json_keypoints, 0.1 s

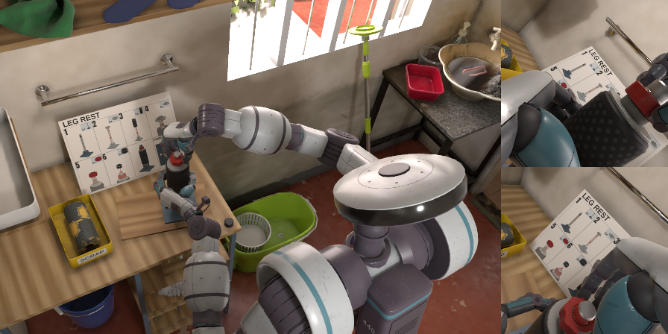R 725 147 1098, 0 1 -100, 92 40 1, 37, tips 18 27 153, 31 89 155, 5 80 153. L 727 151 988, 82 -54 -15, -55 -83 0, 69, tips 29 -11 154, 32 -99 155, 7 -101 154. Base. Camera -284 594 2348, 52 -39 -76, -52 -85 8
{"right": {"points": [724.9, 146.4, 1217.7, 699.3, 136.1, 1097.5, 751.2, 158.7, 1097.8], "thumb": [17.6, 27.4, 153.0], "index": [30.8, 88.6, 154.9], "middle": [5.4, 80.4, 153.4]}, "left": {"points": [628.0, 216.5, 1007.0, 702.5, 114.1, 988.7, 751.3, 188.1, 988.2], "thumb": [28.8, -11.2, 153.5], "index": [31.7, -99.5, 154.6], "middle": [6.8, -101.2, 154.2]}, "base": [0.0, 0.0, 0.000]}

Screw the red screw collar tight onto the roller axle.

{"right": {"points": [725.9, 148.3, 1216.5, 699.5, 138.2, 1096.4, 752.1, 160.1, 1096.5], "thumb": [18.8, 28.1, 152.7], "index": [31.2, 88.8, 154.8], "middle": [5.5, 81.2, 153.2]}, "left": {"points": [629.0, 215.4, 999.5, 707.6, 119.4, 980.1, 748.2, 181.4, 979.0], "thumb": [24.9, -49.0, 147.4], "index": [29.1, -74.6, 149.7], "middle": [6.6, -87.6, 152.2]}, "base": [0.0, -0.1, 0.000]}
